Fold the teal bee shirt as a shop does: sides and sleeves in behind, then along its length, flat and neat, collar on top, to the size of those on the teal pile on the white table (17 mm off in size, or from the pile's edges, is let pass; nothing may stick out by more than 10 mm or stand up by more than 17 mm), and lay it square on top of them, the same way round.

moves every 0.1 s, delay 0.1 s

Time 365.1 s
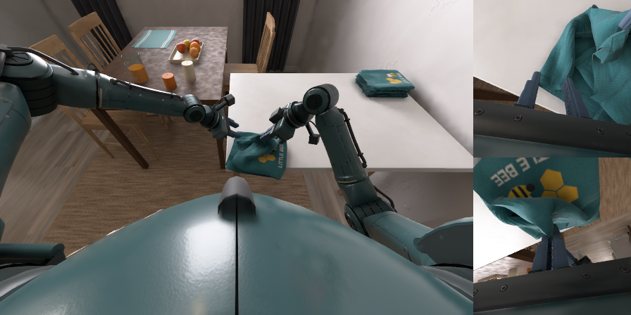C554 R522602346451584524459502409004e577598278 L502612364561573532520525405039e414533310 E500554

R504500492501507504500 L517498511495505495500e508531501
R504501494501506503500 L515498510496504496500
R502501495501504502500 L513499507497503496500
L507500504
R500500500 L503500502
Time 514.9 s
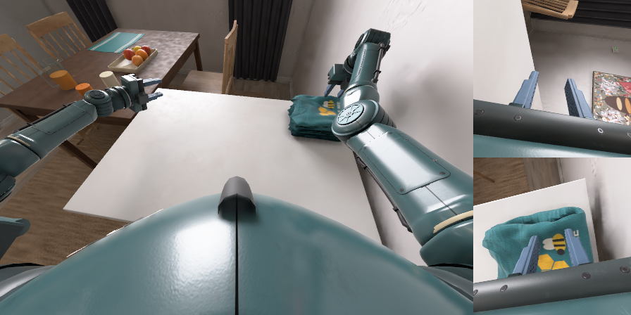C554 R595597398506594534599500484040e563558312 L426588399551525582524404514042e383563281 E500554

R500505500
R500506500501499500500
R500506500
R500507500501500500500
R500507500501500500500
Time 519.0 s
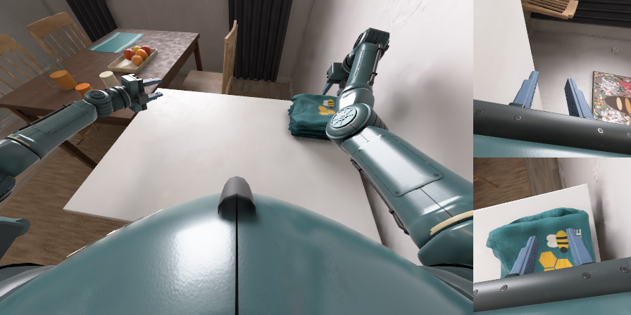C554 R593595397506592538599500484051e555563310 L426588399551525582524404514042e383563281 E500554

R487499461497500501500
R486498459497500500510
R485499458497500500500
R485499459497500501508
R486499461497500501500
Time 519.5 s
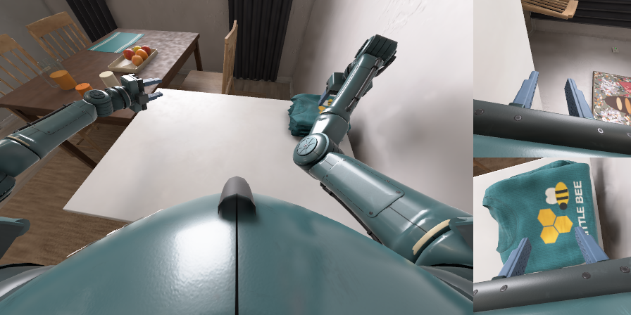C554 R586594377506594535599500484069e543574303 L426588399551525582524404514042e383563281 E500554

R487499464497500500504
R490499472
R493499481498500500500
R496500490
hold
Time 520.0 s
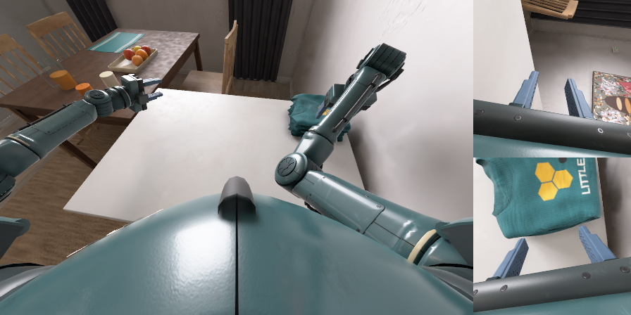C554 R580594360505595531599500484080e534581296 L426588399551525582524404514042e383563281 E500554

hold
hold
R500502499501500500494
R500504498502500500500
R499504499501500500496e506509494
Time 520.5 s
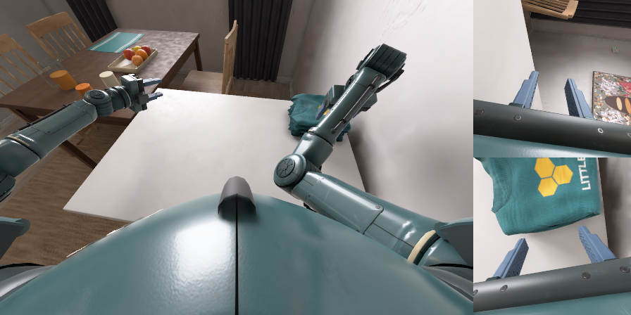C554 R580594359505595531599500484077e533581296 L426588399551525582524404514042e383563281 E500554

Re514512495
R500502500500500500494e514512495
R499506498503499500500e505511492
R498510496505499500494
R498513496505500499500
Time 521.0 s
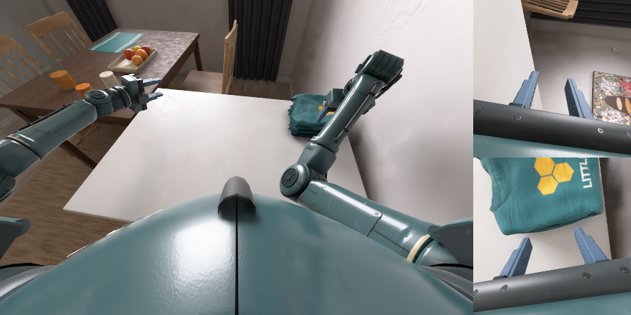C554 R580596359505594533599500484067e537587292 L426588399551525582524404514042e383563281 E500554

R498514497505500499494
R499515499505500499500
R500515499505500500494
R500515499504500500500e499511486
R500513499503500499494e503512486
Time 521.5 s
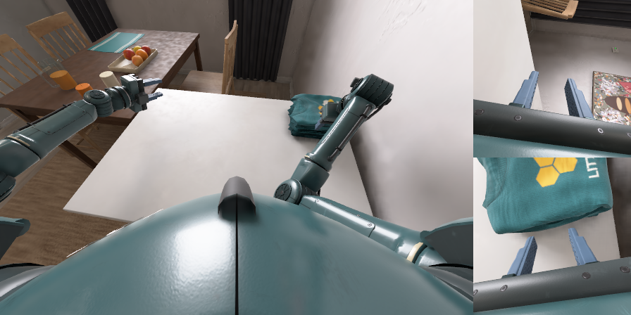C554 R579604357506590542599500484049e533592285 L426588399551525582524404514042e383563281 E500554

R500510500503500499500e504510489
R500507500e504507492
R500504500501500500500e503504496
hold
hold
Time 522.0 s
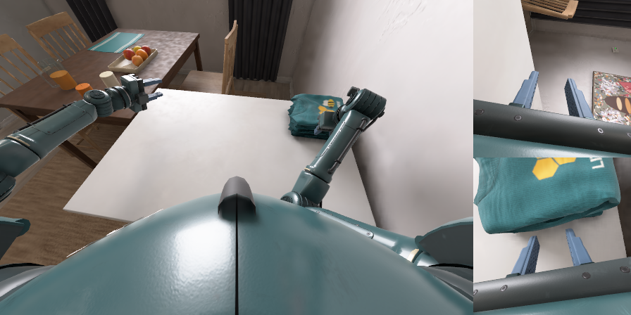C554 R579609357507588546599500484043e535597280 L426588399551525582524404514042e383563281 E500554

R500500500500500500497
hold
R500500501
R500500502
R500500503
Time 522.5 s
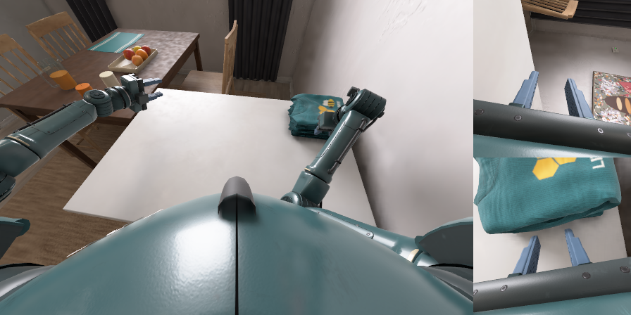C554 R579609358507588546599500484040e535597280 L426588399551525582524404514042e383563281 E500554

R501501504
R501501505
R501500505
R501499505
R501500505
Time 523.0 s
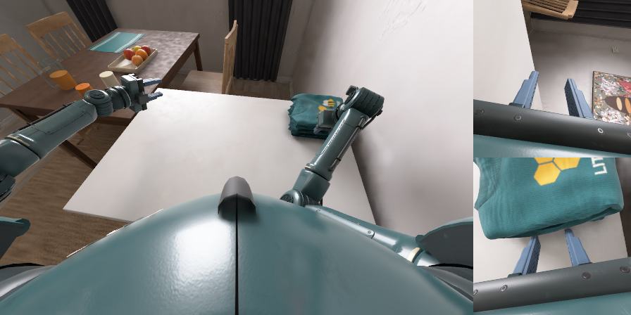C554 R580609360507588546599500484040e536596281 L426588399551525582524404514042e383563281 E500554

R501500505
R501500505
R500499505
R500499505
R501499505
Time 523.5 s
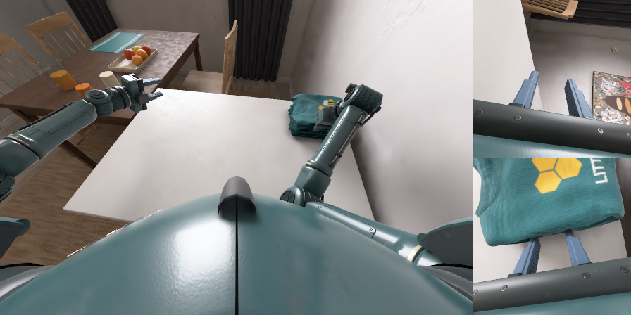C554 R580609362507588546599500484040e537595283 L426588399551525582524404514042e383563281 E500554

R501499504
R500499503
R500499502
hold
hold
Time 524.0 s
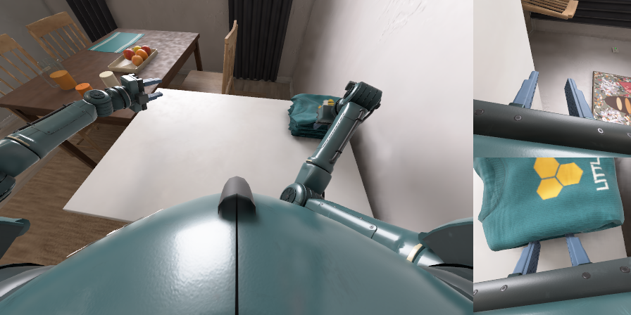C554 R580608364507588546599500484040e537594284 L426588399551525582524404514042e383563281 E500554

hold
R500500498
R499500494
R498500490
R498500488
R498500489
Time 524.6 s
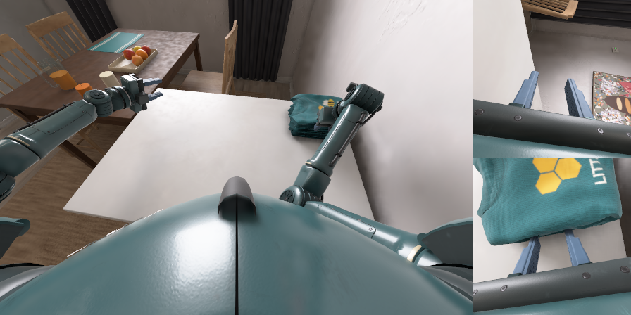C554 R580608360507588546599500484040e536596282 L426588399551525582524404514042e383563281 E500554

R498499491
R499497495499500500500
R500496498
R500493500499500500500
R500490500498500500500
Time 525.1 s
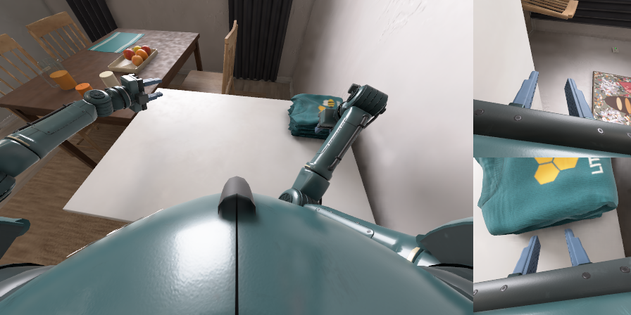C554 R579606358507589545599500484040e535595282 L426588399551525582524404514042e383563281 E500554

R500487500e506496507
R500487500499500501500
R501490500499500501500
R501493500499500500500
R500496500
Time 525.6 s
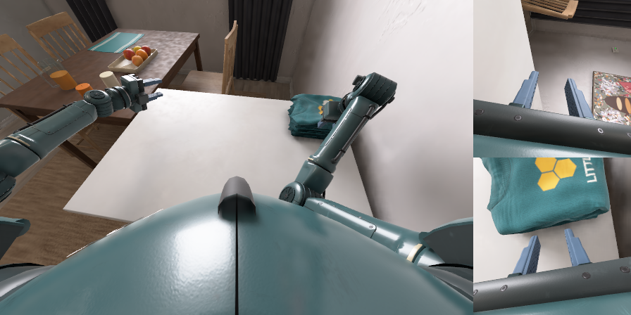C554 R579601358507590543599500484040e537593285 L426588399551525582524404514042e383563281 E500554

hold
hold
R501497502
R502494504499500500500
R503493507498500500500
R503493510498500500500
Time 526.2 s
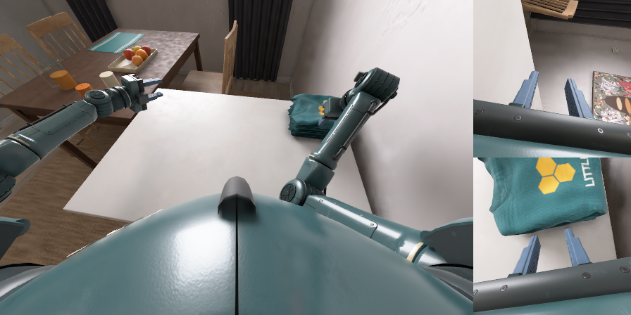C554 R580599359507590543599500484040e538592287 L426588399551525582524404514042e384563281 E500554

R503494512498500500500
R503497513498500501500
R503500513497501501500
R502502512
R502503510499500500500
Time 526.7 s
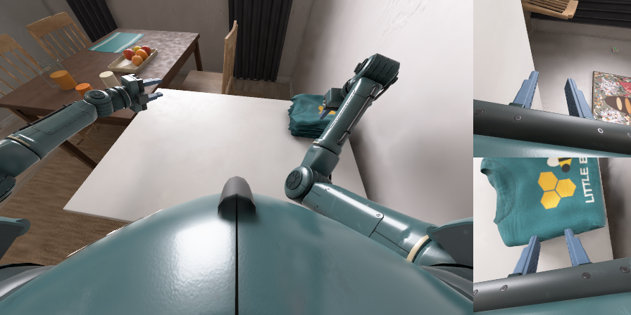C554 R581597365506592538599500484040e541587293 L426588399551525582524404514042e383563281 E500554

R501503507499500500500
R501502504
hold
R500500500
hold
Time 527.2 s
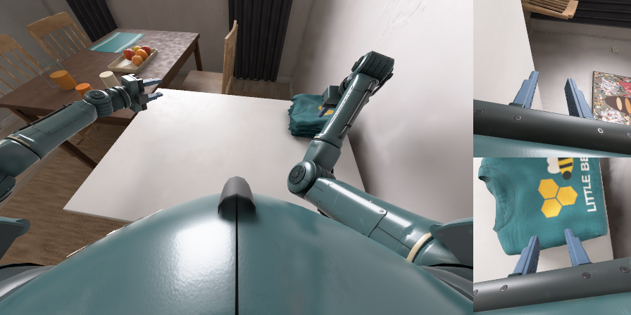C554 R582598369506593537599500484040e542586295 L426588399551525582524404514042e383563281 E500554

hold
R500501500
R500503500
R500505501
R500505501
R500506501
R500506502
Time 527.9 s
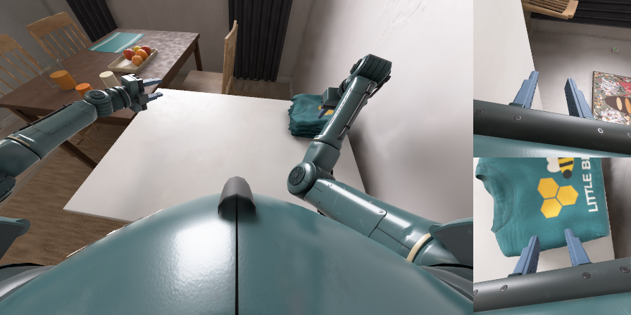C554 R582600369506593537599500484040e542587294 L426588399551525582524404514042e383563281 E500554

R500505504
R501505504
R501505504
R501505505
R501505505
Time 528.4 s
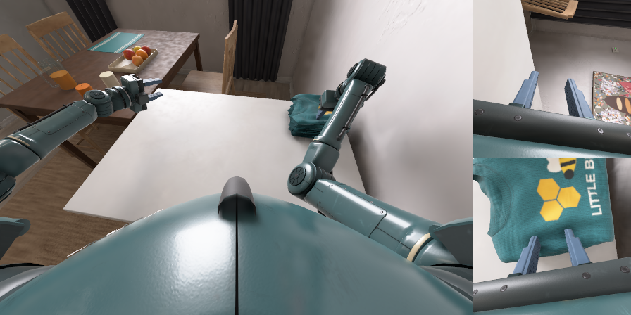C554 R582603371506593537599500484040e543587294 L426588399551525582524404514042e383563281 E500554

R501505504
R501505504
R501504504
R501503503
R500503502
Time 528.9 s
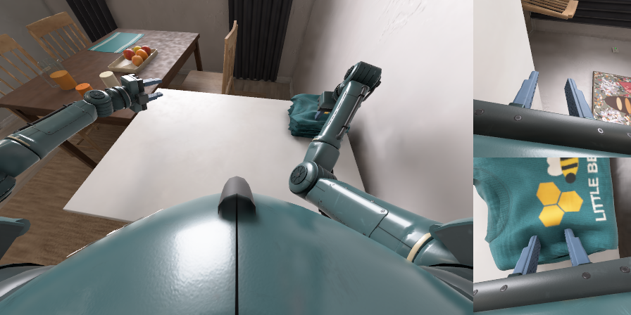C554 R583605373506593537599500484040e544586295 L426588399551525582524404514042e384563281 E500554

hold
hold
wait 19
R501500501
R501500503
R501501504
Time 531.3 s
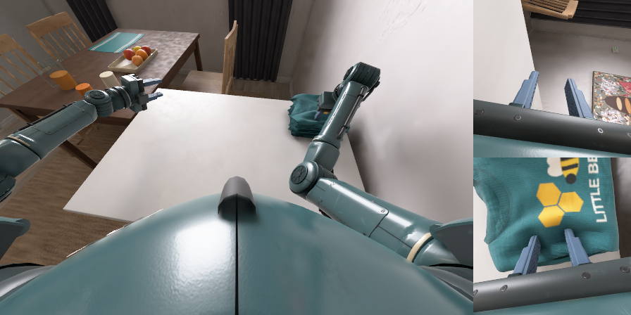C554 R583606374506593537599500484040e544586295 L426588399551525582524404514042e384563281 E500554

R500501504
R500501503
R501500503
hold
R500501501
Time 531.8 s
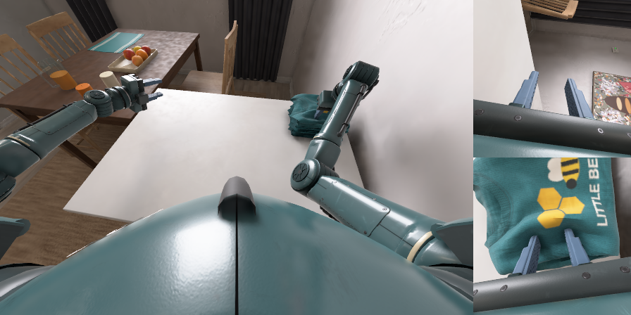C554 R583606375506593537599500484040e544585296 L426588399551525582524404514042e384563281 E500554

hold
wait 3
R500499500
R500497500
R499495498
R499495496
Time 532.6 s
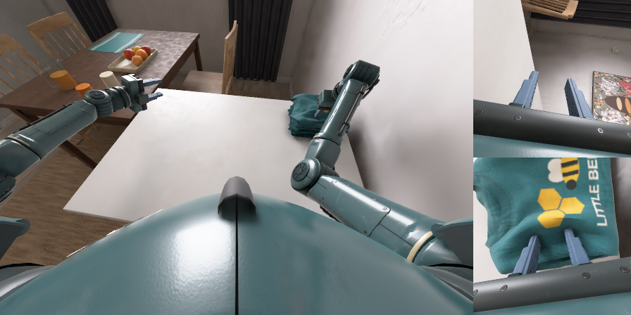C554 R583605375506593537599500484040e544585296 L426588399551525582524404514042e383563281 E500554

R499495495
R499495494
R499495493
R499494494e502502499
R499493495
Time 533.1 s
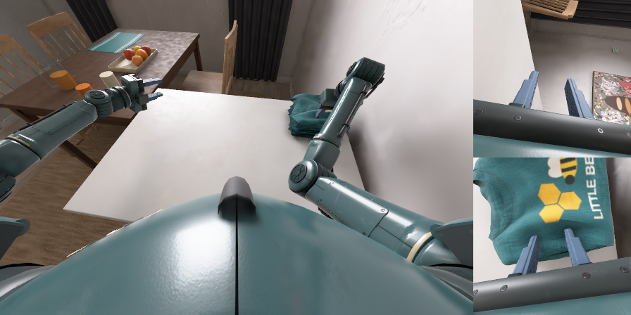C554 R582602372506593537599500484040e543586295 L426588399551525582524404514042e384563281 E500554

R500492496
R499492496
R499492496
R500493496
R500493496
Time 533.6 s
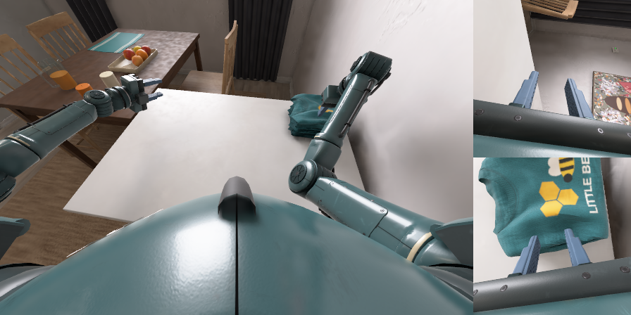C554 R582598370506593537599500484040e543586295 L426588399551525582524404514042e384563281 E500554

R499493497
R499493497
R500495498
R500496499
R500498499
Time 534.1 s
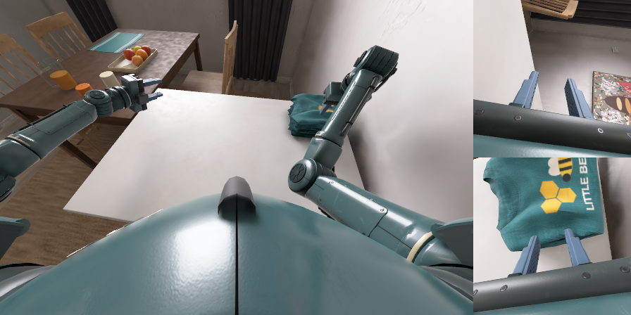C554 R582595368506593537599500484040e543585296 L426588399551525582524404514042e383563281 E500554

hold
hold
hold
R500500502
R499501504500500500503
R499501507
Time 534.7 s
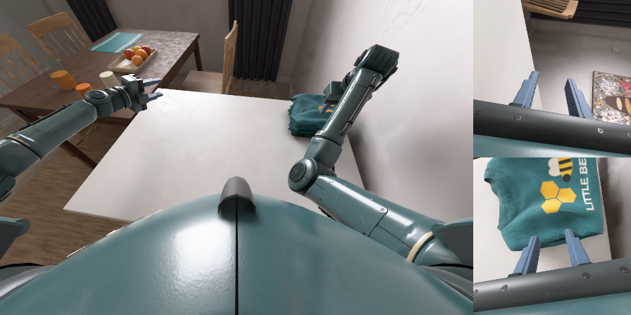C554 R581595369506593537599500484043e543585296 L426588399551525582524404514042e383563281 E500554

R499502508
R499503508
R498503508
R498504508
R499504507500500500503
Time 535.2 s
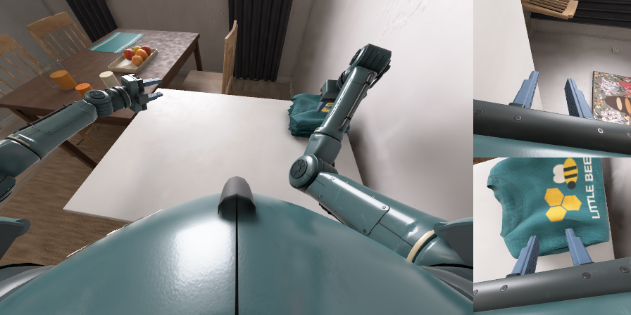C554 R581596373506593537599500484043e543583297 L426588399551525582524404514042e383563281 E500554

R499504505
R499505504
R499506502
R500507501
R500508501
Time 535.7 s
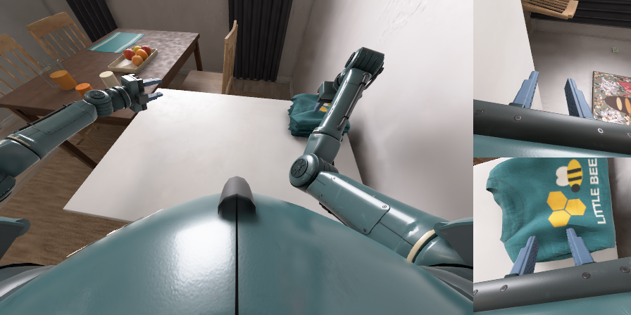C554 R580599375506593537599500484046e543583297 L426588399551525582524404514042e383563281 E500554

R500508500
R500508500
R500509500
R500509499
R500507497
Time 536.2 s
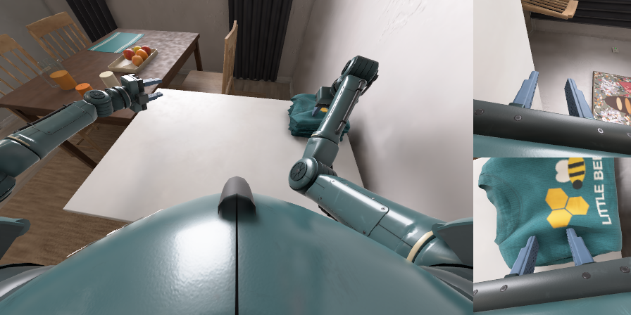C554 R580604375506593537599500484046e543585296 L426588399551525582524404514042e383563281 E500554

R499503495
R499501494
R499500495
R499500496
hold
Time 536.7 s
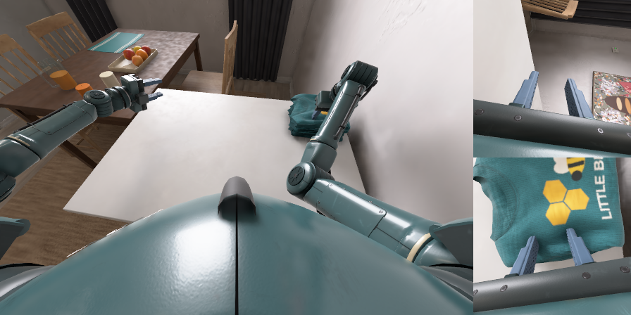C554 R580605373506593537599500484046e542586294 L426588399551525582524404514042e383563281 E500554

hold
hold
R500498500
R500495500
R500491500
R500489500500500500497
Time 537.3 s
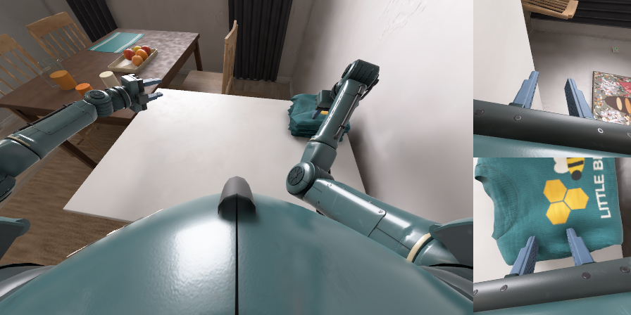C554 R580603372506593537599500484046e542586295 L426588399551525582524404514042e383563281 E500554

R500489500
R501488500500500500496
R502488501e506496505
R503489502
R503493502
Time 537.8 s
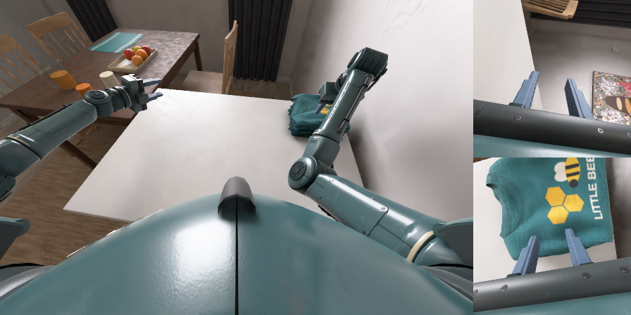C554 R580597373506593537599500484042e543584296 L426588399551525582524404514042e384563281 E500554

R503495502
hold
R500499500
hold
hold
R502499507500500500497
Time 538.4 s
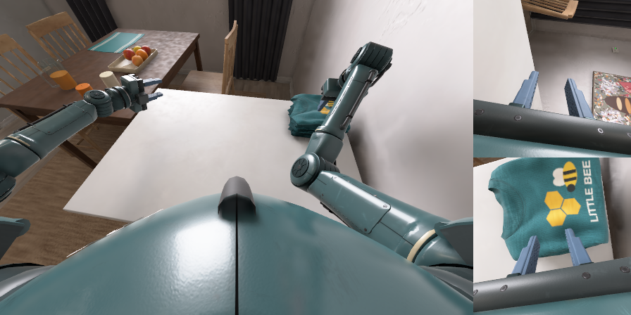C554 R581595373506593537599500484042e544583298 L426588399551525582524404514042e384563281 E500554

R505498515501500500495
R509497525502500500500
R511496532503500499500
R513496537504500499500
R513498540505500499500
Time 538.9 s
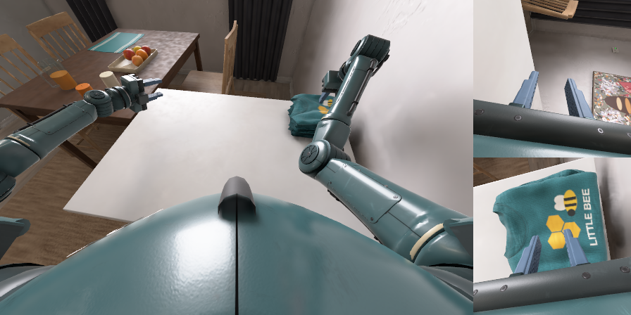C554 R586593387506591541599500484037e550574304 L426588399551525582524404514042e384563281 E500554

R513500541507500499500
R512503541509500499500
R511505539509500499500
R510505535508500499500
R508505528507500499500
